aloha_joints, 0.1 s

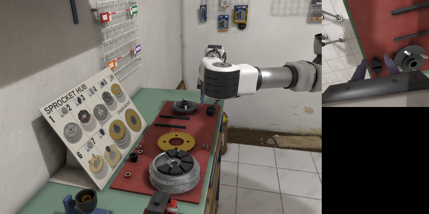R joints -55 93 91 122 -89 -87 3, 664 -39 80, 7 2 -100, 94 34 7, 49. Torso joints 655. Base. Camera 193 902 558, 56 -71 -42, -80 -60 -5
[-0.960, 1.629, 1.582, 2.127, -1.548, -1.521, 0.051, 0.44, 0.655, 0.000, 0.000, 0.000]

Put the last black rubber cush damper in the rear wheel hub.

[-0.824, 1.594, 1.609, 2.028, -1.561, -1.526, 0.016, 0.44, 0.659, 0.000, 0.000, 0.000]
